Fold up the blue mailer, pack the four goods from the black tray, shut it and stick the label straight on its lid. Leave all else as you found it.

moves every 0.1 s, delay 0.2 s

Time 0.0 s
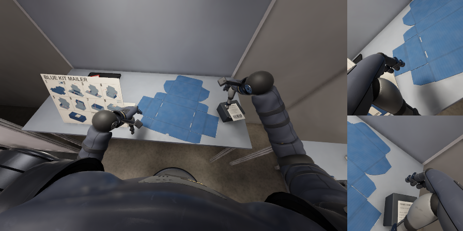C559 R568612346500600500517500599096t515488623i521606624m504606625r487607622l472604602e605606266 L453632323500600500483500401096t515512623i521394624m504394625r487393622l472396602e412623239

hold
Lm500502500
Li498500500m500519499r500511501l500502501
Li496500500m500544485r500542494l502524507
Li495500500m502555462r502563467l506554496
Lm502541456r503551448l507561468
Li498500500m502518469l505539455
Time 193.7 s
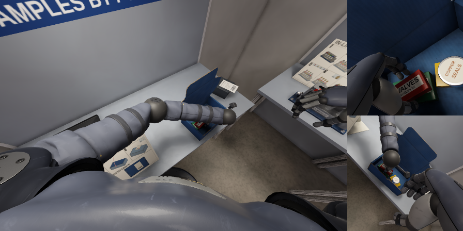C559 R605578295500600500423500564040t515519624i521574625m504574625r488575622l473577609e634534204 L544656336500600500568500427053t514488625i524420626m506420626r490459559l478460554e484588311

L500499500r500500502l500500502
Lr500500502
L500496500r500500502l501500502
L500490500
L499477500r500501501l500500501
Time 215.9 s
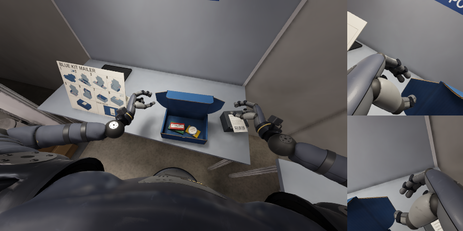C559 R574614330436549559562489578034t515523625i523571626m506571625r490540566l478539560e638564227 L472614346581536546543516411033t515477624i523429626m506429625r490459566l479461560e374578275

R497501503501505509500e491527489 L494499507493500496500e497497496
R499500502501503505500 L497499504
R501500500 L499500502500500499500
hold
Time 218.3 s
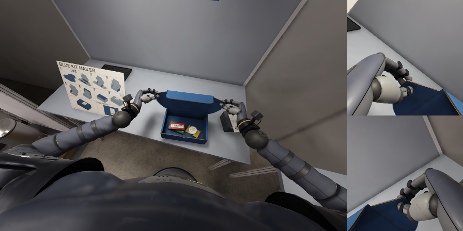C559 R564617340434534567571500570000t514540624i523553625m506557625r490540563l479539557e625596226 L479617354585534541544500410006t515459625i523438626m506437625r490459566l479461560e382596270

R489502477500510500500r500500497l500500498 L504501476500490500500t502489495l501500497e512520480
R484503476500510500500r500500497l500500498 L507502472500489500500t502490496m499510496r499500497l501499497e515522479
R479504475500508500500 L511504470500492500500t502492497e516521477
R475506476500505501500t503513495i498491496m499491495r500501498l500501498 L516506469500495499500t503493498i499506498r500500497l500500498e518521478
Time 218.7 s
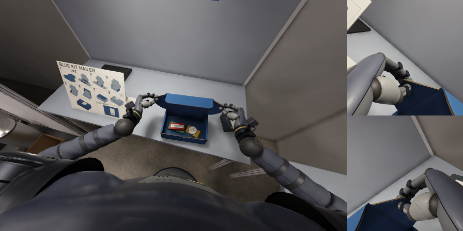C559 R561618333442534574579500562000t514542623i524553625m506558625r490540560l479539554e621600222 L479618347579535551554500416000t514454622i523442624m507438625r491459563l479461556e385602263

R472508479500504501500 L521508471500496499500r500499497l500500498e523523480
R471509483500505500500i497489496m500494497 L524509476500495500500e529526481
R472510488500507500500t501515494i497490497m500496499r499501499l500501499 L524510482500494500500t502489496m500505498r500499497l500499498e534526482
R476509492500506500500 L521509486500493500500e532522485
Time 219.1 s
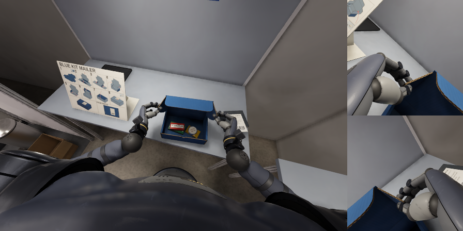C559 R552620324449534579584500554000t516540624i525554625m506554623r491541557l479540552e612609216 L485620335574534558562500421000t515456623i523442624m506442624r490459559l479460553e392611254

R482507497499502500500 L514507492t500486494m500504498r500499498e520513492
Rt499517493i496485494r500502499l500501499
R493504502 Lt500485493i499511497r499499499l500499499
hold
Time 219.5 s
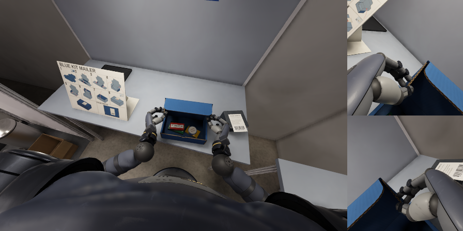C559 R546622321457533584589499545005t518538625i525560627m506556625r490542556l478541551e599618213 L490622330568534565569501428005t517459624i524437626m506440624r490458556l478459552e404619247

hold
Rt497518493m500496498
hold
hold
hold
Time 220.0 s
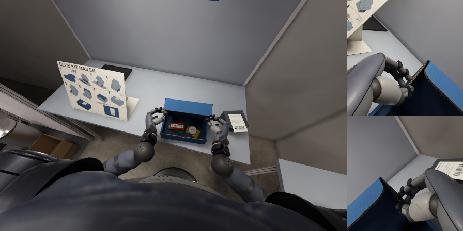C559 R546622321457534584589499546006t518538625i525560627m506556625r490543556l478542551e599618213 L490623330568534565569501428005t518459624i524436626m506441624r489457556l478459551e404619247

hold
hold
Rt496518493m500496499
hold
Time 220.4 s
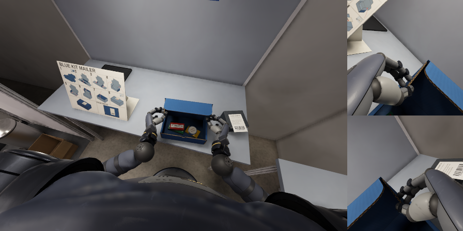C559 R545622321457534584589499546006t518538625i525560627m506556624r490543556l478542551e599618213 L490623330568534565569501428005t518459624i524436626m506441624r489457556l478459551e404620247

hold
hold
Rt495517493i496483494
hold
hold
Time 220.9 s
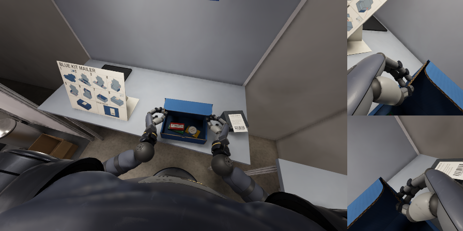C559 R545622321457534584589499546006t517538625i525560627m506557625r490543556l478542551e599618213 L490623330568534565569501428005t518459624i524436626m506441624r489457556l478459551e404620247

hold
hold
hold
hold
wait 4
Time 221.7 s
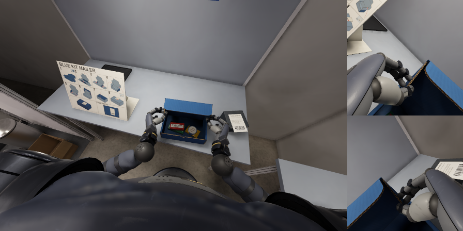C559 R545622321457534584589499546006t516538625i523560627m506557625r490543556l478542551e599618213 L490623330568534565569501428005t518459624i524436626m506440624r489457556l478459551e404620247

hold
hold
Rt495517494i498483494
hold
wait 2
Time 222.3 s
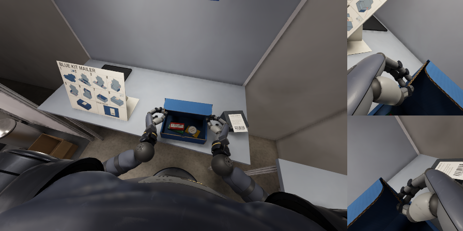C559 R545622321457534584589499546006t516538625i524560627m506557625r490543556l478542551e599618213 L490623330568534565569501428005t518459624i524436626m506440624r489457556l478459551e404620247

hold
Rm500497499
hold
hold
hold
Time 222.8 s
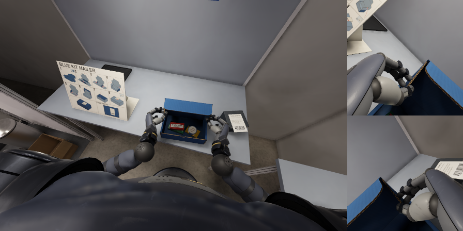C559 R545623321457534584589500546006t516538625i525560627m507557625r490543556l478542551e599618213 L490623330568534565569501428005t518459624i524436626m506440624r489457556l478459551e404620247

hold
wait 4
Ri496482493
hold
hold
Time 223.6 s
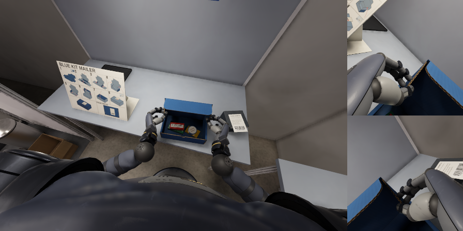C559 R545623321457534584589500546006t516538625i525560627m507557625r490543556l478542551e599618213 L490623330568534565569501428005t518459624i524436626m506440624r489457556l478459551e404620247

hold
hold
hold
hold
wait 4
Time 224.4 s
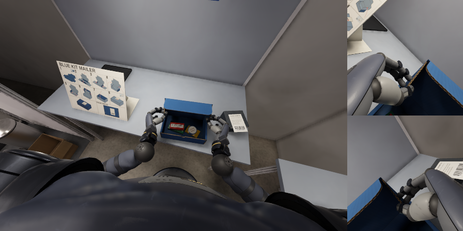C559 R545623321457534584589500546006t516538625i525560627m507557625r490543556l478542551e599618213 L490623330568534565569501428006t518459624i524436626m506440624r489457556l478459551e404620247

hold
hold
hold
hold
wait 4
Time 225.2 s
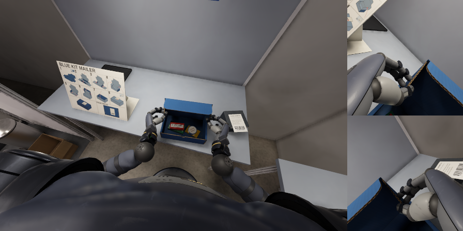C559 R545623321457534584589500546006t516538625i525560627m507557625r490543556l478542551e599618213 L490623330568534565569501428006t518459624i524436626m506440624r489457556l478459551e404620247

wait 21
R492512492 L502510491
R489522483499498500500 L499521482
R489530480499499500500 L499527479
R491531484499499500500 L500529483499501499500e496496488
R494531489499499500500t499516494i496481493m500498499 L500529488499500499500
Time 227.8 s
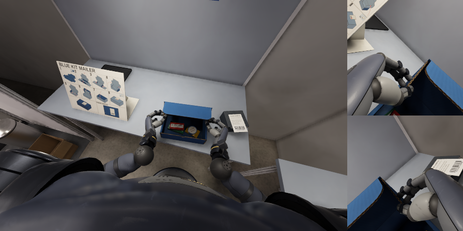C559 R544626317458534584589500545006t514538625i525560627m507557625r490543556l478542551e597617209 L489627326568534565569501428006t517459624i525436626m506440624r489457556l478459551e402618243

R496528492499500500500 L500526491499500500500
R496518496t502516494m500499500 L501516495
Rt504516494m499495497
hold
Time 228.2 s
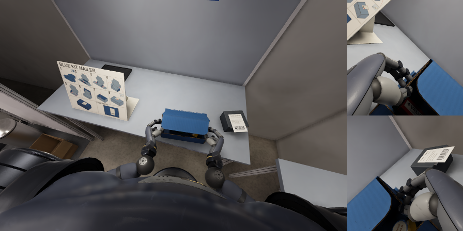C559 R543638311460533585590500543004t511538625i526559627m507555625r490543556l478542551e594617203 L487638321566534567571500429005t515458623i525436626m506440624r489457556l478459551e402617238

hold
Lt504486495m500506498
Rt505517494i494482493m500498500 Lt504488495i498510497m500505498
R498502501 L501501500t501495498i499504499m500502499
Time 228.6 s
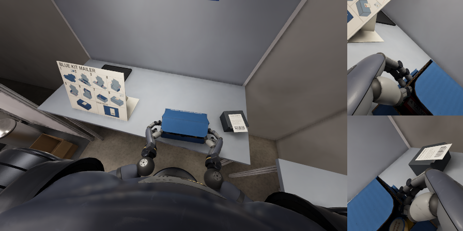C559 R543639311460533585590500543003t512538625i526559627m506553623r490543556l478542551e594617202 L487639320566534567571500429005t515458623i525436626m506440624r489457556l478459551e402617237

R499502501 L500501501t499500500i500499500m500499500
R501502501 L498500500t499502500i500498500m500498500
R503501501e507498503 L496499498t500503500i500496500m500496500
Re506498503 L490496492500501500500t500503500
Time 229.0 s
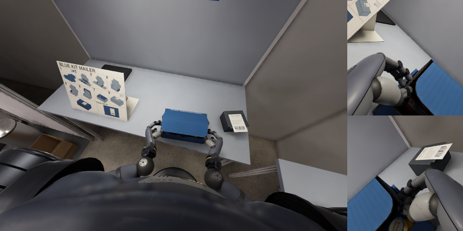C559 R543640311459534585590500543002t513537625i523556626m506553623r490543556l478542551e594617202 L487640320567534566570500429007t515459624i525435626m506439624r489457556l478459551e402617237

Rm500498498 L484493488500501500500m500499500
L477490499499505502500t500506501i500501500m500501501r500501502l500501501
L473487517497510505500i499504500r501503503e461469527
L478483531495512508500t500506501r500502506l501502505e461467541
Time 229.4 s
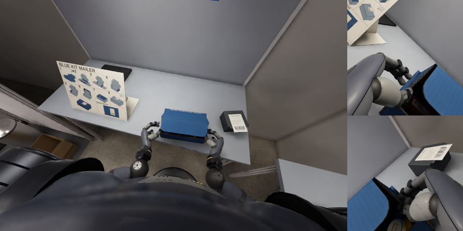C559 R544640311459534585590500544000t514538624i523556626m506550622r490543556l478542551e596616203 L480637318569536563568500426013t515463624i525432626m506437624r490458556l478459551e393610237

L486480536494513510500r500501504l501501504e469467546
L497479534494514511500r500500503e480473547
L506479532493513512500r500500502l500500504e491480547
L516481528492511513500t501501500m500499501r500500502e503492547
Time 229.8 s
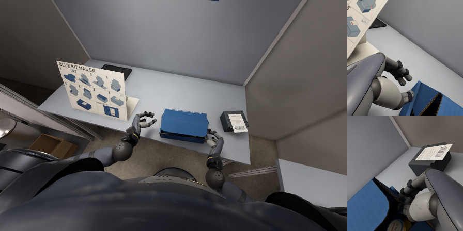C559 R544640311459534585590500544000t514538624i523556626m506550621r490543556l478542551e596616203 L474629331574550546552503414017t514469625i524436626m506437625r490460562l478460555e380597256

L524482524492510513500r500500502l501501503e514502547
L533485518493510514500i500501500r500500502l501500501e525512548
L539488512493510515500r500500502e536516549
L543490505494509515500r500500502l500500501e545518548
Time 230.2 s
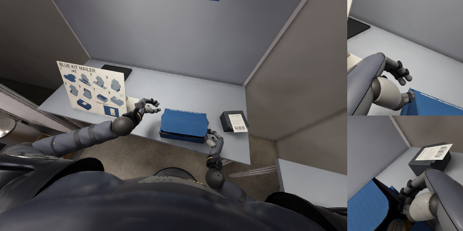C559 R544640311459534585590500544000t514539624i523556626m506550621r490543556l478542551e596616203 L484622341568568528537502407018t515469625i524436626m506436626r490460564l479461559e385597277

L545492499494509515500
R500501500 L545496494495508515500
L543498490496506514500
L540501485497505512500e552507526
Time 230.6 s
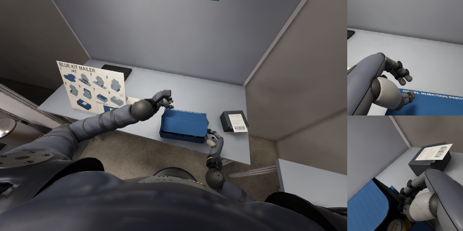C559 R544640311459534585590500544000t514538624i523556626m506550621r490543556l478542551e596616203 L503619340553584513524500403018t515469625i524437626m506436626r490460566l479461560e407604296

L535504482498505510500e545504519
L521510482499503507500
L506515483
L498511488
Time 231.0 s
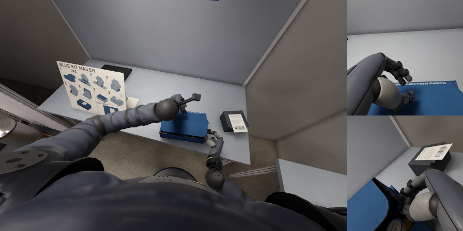C559 R544640311459534585590500544000t514538624i523555626m506550621r490543556l478542551e595616203 L516622333540591508517501402018t515469625i524437626m506436626r490460566l479461560e426607303

L498505495
Lt498503500m500500499
L500502500499500500500t497505501
Lt496506501
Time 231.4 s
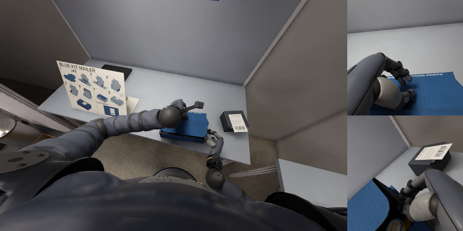C559 R544640311459534584590500544000t514538624i523555626m506550621r490543556l478542551e596616203 L516624330540591508517501402014t517466624i524437626m506436626r490460566l479461560e426609302

hold
Lt496507501
Lt495507501
R500499501 Lt495508501
Lt495508502
Lt494509502
Lt494509502
Lt494510501
R499499501t502510497i499491497 Lt494510501
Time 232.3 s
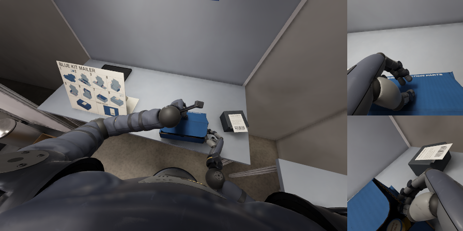C559 R544640311459534584590500544000t514538624i523555626m506550621r490543556l478542551e596616203 L516624330540591507518500402015t516467624i524437626m506436625r490460566l479461560e425609302

R497498501t500502500i500499500 Lt494510501
R497498500t500499500i500501500m500501500
R499497498t501498500i499502500m500503500 Lt496510502
R503496493t501497499i500504499m500505500
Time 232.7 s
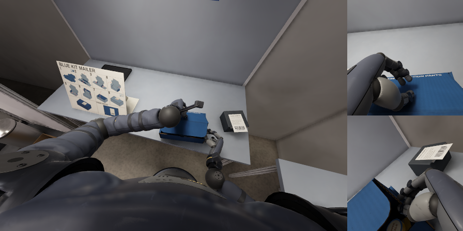C559 R543640311459534584590500544001t513537625i523556626m506550621r490543556l478542551e595617203 L516624330540591507518500402016t514468624i524437626m506436625r490460566l479461560e425609302

R508493485t501494499i500507499m500509501r500499501l500499501 Lt497510501
R511492481501498497500t502495499m500509503r500499502 Lt497508501
R510492485504495491500r500498506l501498505 Lt498506500
R506493492506493487500t501499500i501501500m500504502r500499504l501499504 L500501499t499503500
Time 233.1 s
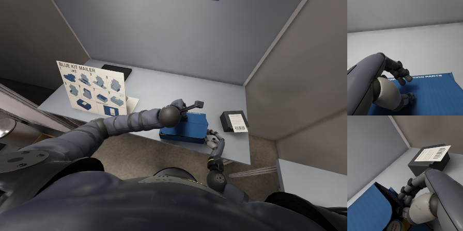C559 R545638307459534584590500544011t513532625i523560625m506555621r490543556l478542551e598614200 L516624330540591507517500402020t513472625i524437626m506436625r490460566l479461560e426609301

R504493495506492485500m500502501l501499506 Lt500502500
R503494495507491484500t500501500r500498503e520486505 L499502499
R502494494507491485500m500501501r500498503l500499504 Lt500501501
R502493494507491485500r500499503l500500502 Lt500500501
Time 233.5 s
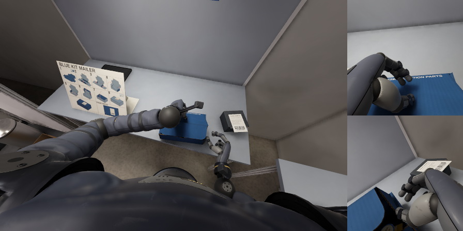C559 R548634302457536583582478553019t515529624i524564625m506562624r490541561l479540557e608606199 L516625329540591507517500402022t513474625i524437626m506436625r490460566l479461560e425609301

R501493494506491484500r500500502l500500501 Lt500499500
R501494495506491484500 L499502499t501499500
R499494495507491485500r500501501
R498494495507491485500r500501501 Lt500499500
